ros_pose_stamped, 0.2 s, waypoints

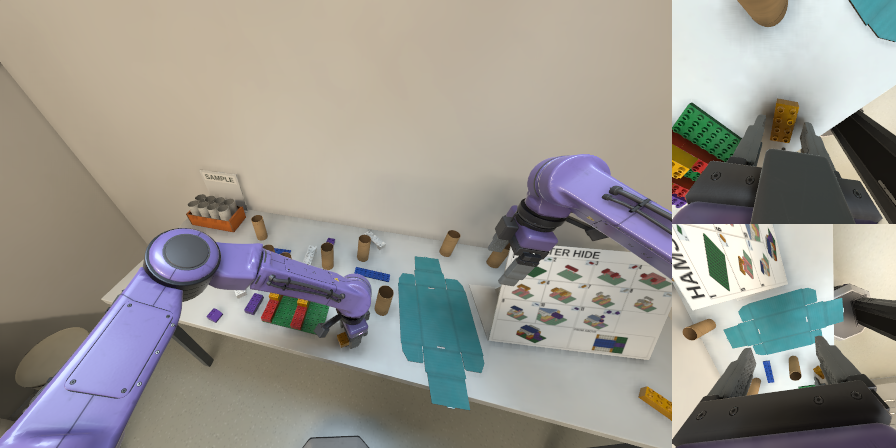R 444 -377 307, 0 0 -100, -97 26 0, 83. L 411 -50 37, 0 0 -100, -94 -35 0, 51. Base. Camera 133 -3 718, 74 -2 -68, -3 -100 0
right_pose: {position: {x: 0.4436, y: -0.3771, z: 0.3071}, orientation: {x: -0.609, y: 0.793, z: 0.000, w: 0.001}}
right_gripper: {position: 0.0834}
left_pose: {position: {x: 0.4113, y: -0.0496, z: 0.0366}, orientation: {x: -0.822, y: 0.569, z: 0.001, w: 0.002}}
left_gripper: {position: 0.0514}
base: {forward: 0.0000, left: 0.0000, turn_left: 0.000}

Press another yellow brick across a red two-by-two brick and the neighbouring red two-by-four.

right_pose: {position: {x: 0.4438, y: -0.3768, z: 0.3071}, orientation: {x: -0.609, y: 0.793, z: 0.000, w: 0.001}}
left_pose: {position: {x: 0.4115, y: -0.0487, z: 0.0205}, orientation: {x: -0.822, y: 0.569, z: 0.000, w: 0.002}}
base: {forward: -0.0002, left: 0.0000, turn_left: 0.000}
